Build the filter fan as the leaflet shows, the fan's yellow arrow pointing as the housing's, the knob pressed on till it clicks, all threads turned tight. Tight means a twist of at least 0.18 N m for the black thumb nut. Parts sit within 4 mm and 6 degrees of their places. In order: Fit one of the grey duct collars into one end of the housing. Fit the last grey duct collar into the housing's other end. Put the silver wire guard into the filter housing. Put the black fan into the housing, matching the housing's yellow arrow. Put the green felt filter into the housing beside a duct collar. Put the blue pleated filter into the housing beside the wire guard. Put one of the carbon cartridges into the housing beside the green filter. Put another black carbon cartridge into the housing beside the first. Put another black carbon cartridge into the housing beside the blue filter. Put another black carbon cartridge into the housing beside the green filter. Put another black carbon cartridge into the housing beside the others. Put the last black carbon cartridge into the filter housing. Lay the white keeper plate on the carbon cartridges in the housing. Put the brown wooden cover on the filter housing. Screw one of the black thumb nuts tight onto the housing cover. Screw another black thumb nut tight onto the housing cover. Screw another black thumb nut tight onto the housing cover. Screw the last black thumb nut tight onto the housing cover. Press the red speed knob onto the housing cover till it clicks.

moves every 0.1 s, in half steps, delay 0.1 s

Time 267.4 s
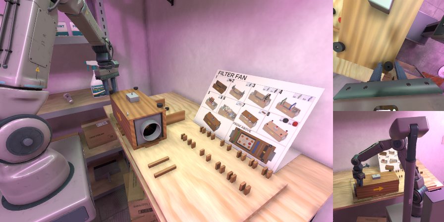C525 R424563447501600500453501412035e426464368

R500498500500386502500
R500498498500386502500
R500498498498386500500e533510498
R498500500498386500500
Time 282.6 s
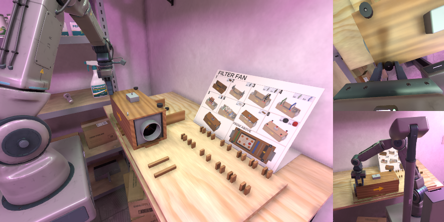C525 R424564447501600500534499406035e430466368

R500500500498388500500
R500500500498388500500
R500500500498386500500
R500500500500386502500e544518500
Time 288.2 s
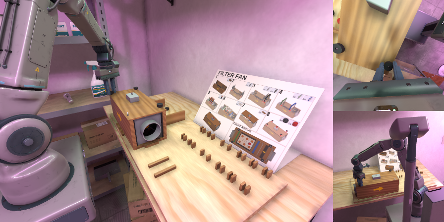C525 R424563446500600500435500424024e425464369

R498504500500544500500
hold
hold
R498504500500498500511
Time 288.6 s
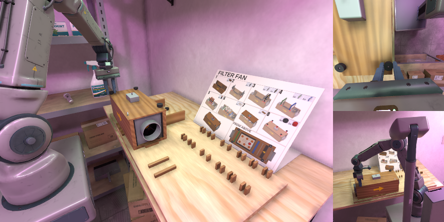C525 R424563446501600500415501448024e422464369

hold
hold
R500500500
R500500500500492500500
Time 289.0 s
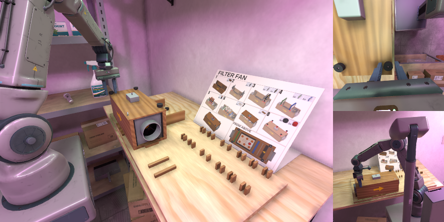C525 R424564447501600500415501447035e422464369

R500500500498456500500
R500500500498418500500
R500500500500398500500e527504497
R500500500500394500500
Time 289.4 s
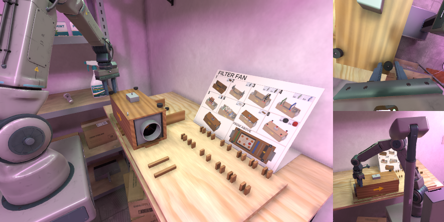C525 R424564447501600499442500418035e423464369

R500500500500394500500
R500498500500394500500
R500498500500394500500
R500500500498394500500
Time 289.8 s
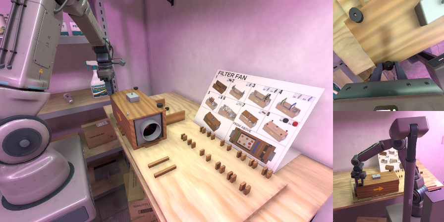C525 R424564447501600500516500401035e429465368

R500500500498394500500e534512502
R500500500498394500500
R502500500500394500500
R500500500500394500500
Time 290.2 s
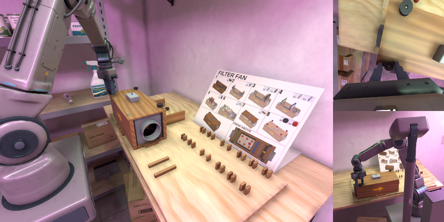C525 R424564447501600500581499441035e435467368

R500500500498394500500
R500500498498394500500e540518501
R500500500500394502500
R500500500500394502500
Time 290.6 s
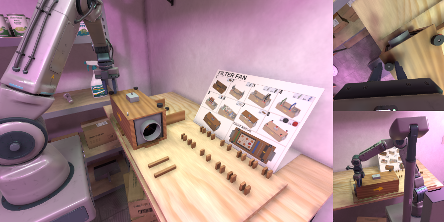C525 R424564447501600500599499515035e442470369

R500500500500394500500
R500500500500394498500e544528504
R500500500500394500500
R500500498498394500500
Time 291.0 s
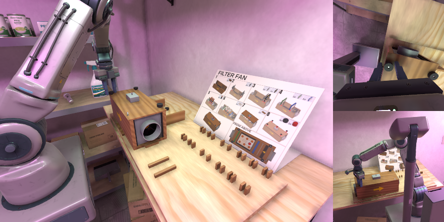C525 R424564447501600500560499580035e451475369

R500498500498394500500
R500498500500394500500
R500500500500394500500e543540508
R500500498500400500500
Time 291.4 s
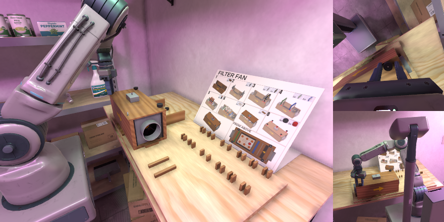C525 R424564447501600500487501599035e459482370

R500500500500436500500
hold
hold
hold
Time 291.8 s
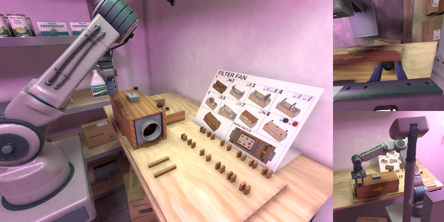C525 R424564447501600500451501587035e465487371

R500500500500500500465
hold
hold
hold
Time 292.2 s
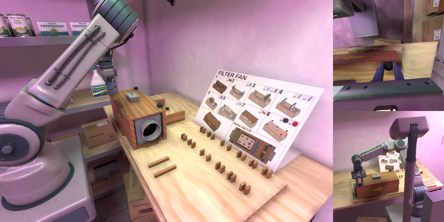C525 R424564447501600499451501587025e465487371

R500500502500508500500
R498500502500544500500
R498500502502582500500
R498502502502600500500e467466492
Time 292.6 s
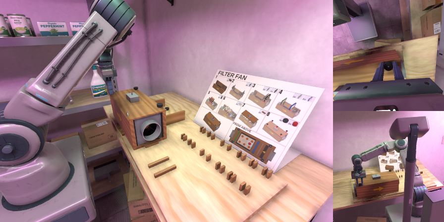C525 R424564447501600499470501595025e463485371

R500502500502604500500
R500502500502606500500
R500502500500606500500
R498502500500606500500e458472497
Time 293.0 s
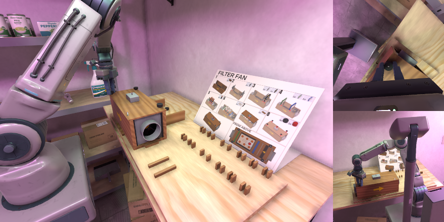C525 R424564447501600500544500590025e455478369

R498502500500606500500
R498502500500604500500
R498502500500604500500
R498502500500604500500e464482499
